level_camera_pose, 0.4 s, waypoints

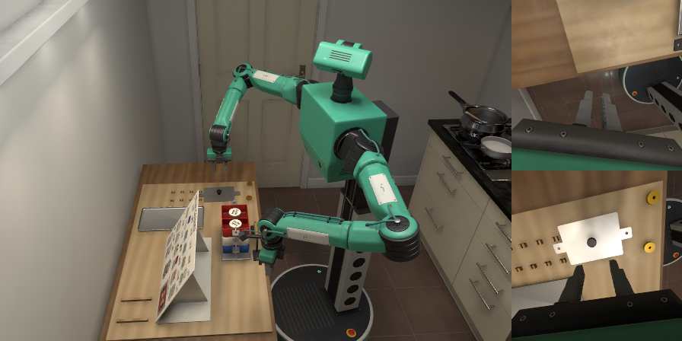R -144 1153 1628, 1 100 0, 100 -1 6, 40. L 68 1066 949, 0 100 0, 31 0 95, 14. Base. Camera 1308, 1 57 82, 100 -2 0
R464788657501600500600499506040 L517766487500600500531500595014 B500500500

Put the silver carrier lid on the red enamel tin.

R461798660500600500599500511040 L517767487
